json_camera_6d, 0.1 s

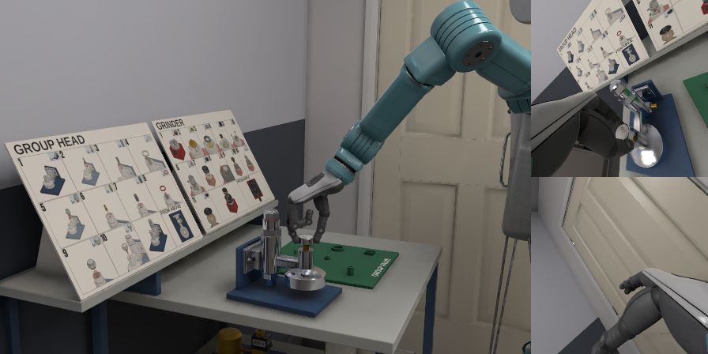R 792 -235 1945, -94 -6 33, 32 -48 82, 96, tips 15 -12 123, 21 106 124, 4 106 125. L 82 121 1227, -2 98 18, 99 -1 12, 14, tips 14 -26 125, 15 -67 126, 6 -43 67. Base. Camera 485, 1 -98 -19
{"right": {"position": [0.792, -0.235, 1.945], "rotation": [-0.112, -0.874, -0.472, 0.317, -0.482, 0.817], "gripper": 0.096, "thumb": [0.015, -0.012, 0.123], "index": [0.021, 0.106, 0.124], "middle": [0.004, 0.106, 0.125]}, "left": {"position": [0.082, 0.121, 1.227], "rotation": [-0.122, -0.179, 0.976, 0.992, -0.006, 0.123], "gripper": 0.014, "thumb": [0.014, -0.026, 0.125], "index": [0.015, -0.067, 0.126], "middle": [0.006, -0.043, 0.067]}, "base": [0.000, 0.000, 0.000]}

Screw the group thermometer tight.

{"right": {"position": [0.792, -0.235, 1.946], "rotation": [-0.113, -0.875, -0.472, 0.317, -0.481, 0.817], "gripper": 0.096, "thumb": [0.015, -0.012, 0.123], "index": [0.021, 0.106, 0.124], "middle": [0.004, 0.106, 0.125]}, "left": {"position": [0.082, 0.121, 1.227], "rotation": [0.350, -0.174, 0.920, 0.937, 0.074, -0.342], "gripper": 0.000, "thumb": [0.016, -0.037, 0.122], "index": [0.017, -0.056, 0.123], "middle": [0.006, -0.043, 0.064]}, "base": [0.000, 0.000, 0.000]}
